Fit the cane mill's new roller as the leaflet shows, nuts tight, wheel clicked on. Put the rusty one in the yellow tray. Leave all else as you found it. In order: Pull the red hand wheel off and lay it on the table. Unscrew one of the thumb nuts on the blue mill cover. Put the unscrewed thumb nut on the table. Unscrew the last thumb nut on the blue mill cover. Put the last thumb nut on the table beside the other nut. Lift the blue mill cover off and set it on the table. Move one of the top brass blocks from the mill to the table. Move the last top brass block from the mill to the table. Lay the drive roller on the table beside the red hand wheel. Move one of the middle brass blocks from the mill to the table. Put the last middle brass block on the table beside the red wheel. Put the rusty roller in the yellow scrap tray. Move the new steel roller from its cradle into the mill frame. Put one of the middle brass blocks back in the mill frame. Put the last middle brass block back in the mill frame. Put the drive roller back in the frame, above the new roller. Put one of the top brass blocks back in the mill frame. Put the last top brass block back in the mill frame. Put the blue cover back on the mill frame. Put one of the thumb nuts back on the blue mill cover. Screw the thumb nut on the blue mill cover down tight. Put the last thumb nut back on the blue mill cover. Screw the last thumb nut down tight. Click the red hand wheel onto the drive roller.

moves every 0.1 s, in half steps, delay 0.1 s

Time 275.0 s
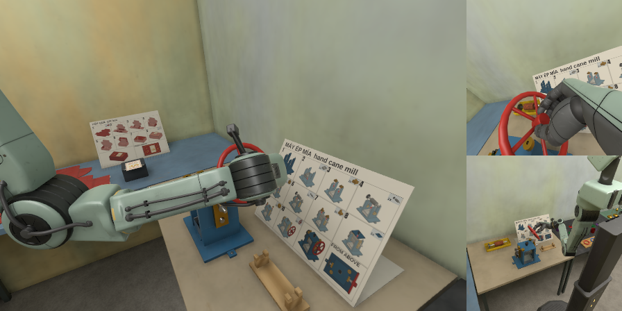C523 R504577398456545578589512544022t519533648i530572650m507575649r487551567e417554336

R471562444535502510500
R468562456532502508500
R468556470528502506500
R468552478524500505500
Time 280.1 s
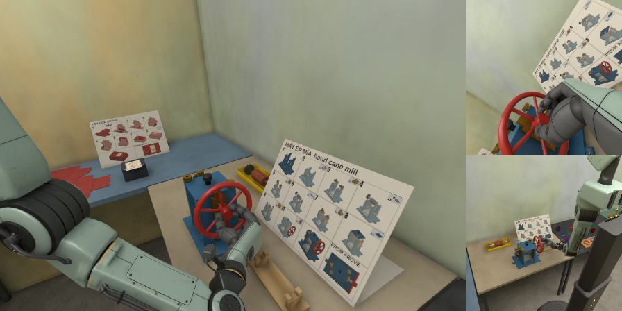C523 R486601387457496590590500543024t518532649i531573650m507576650r487551567e418554331

Rt500500499i500501499
Rt500500499m500500499
Rt500498499i500503499m500503499
R501500499t501495500i500510500m500508500r500499504
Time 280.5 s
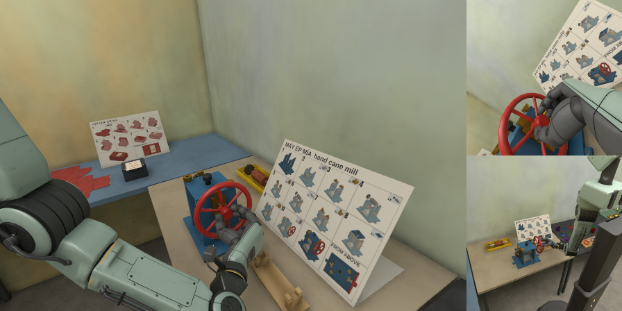C523 R487601386457496590590500543027t518530648i530574650m507577649r487551567e418554331

R509500483t501493500i500513500m500512500r500499506
R518498464t501494501i500512501m501510501r500499508
R523482449t501497501m501505501r500499507
R526464444r500499506
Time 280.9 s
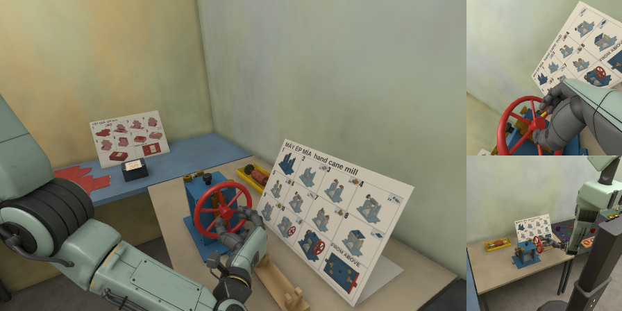C523 R489601381457496590590500543047t519523648i530588650m508589649r487550574e421553330

R526450447r500499504
R523444452500500500500
R518450464
R510464476
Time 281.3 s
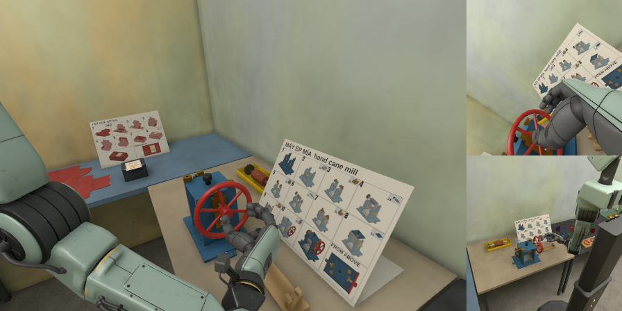C523 R495590370457497590590500543048t520522649i530589650m508590650r487549579e422553326

R507482487
hold
hold
hold
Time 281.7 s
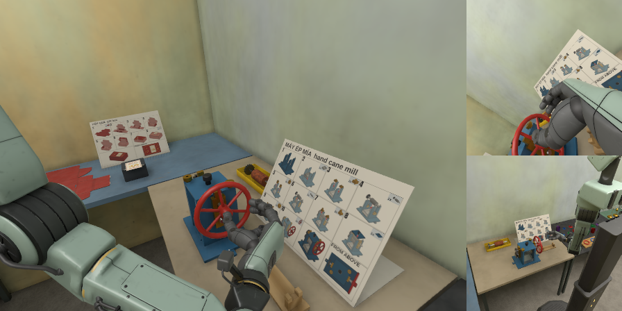C523 R496586367457497590590500543048t520523649i530589650m508590650r487549579e421553326

hold
hold
hold
hold
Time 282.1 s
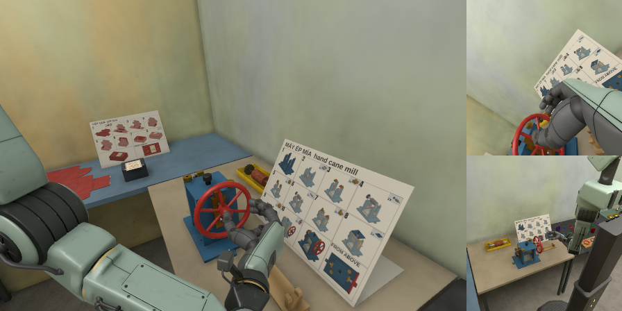C523 R496586367457496590590500543048t520523649i530589650m508590650r487549579e421553326

hold
hold
hold
hold
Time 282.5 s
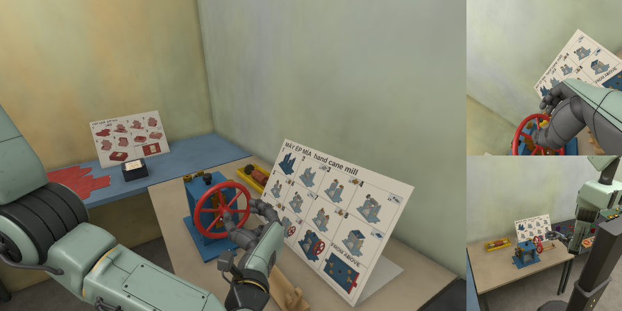C523 R496586367457496590590500543048t520523649i530589650m508590650r487549579e421553326

done
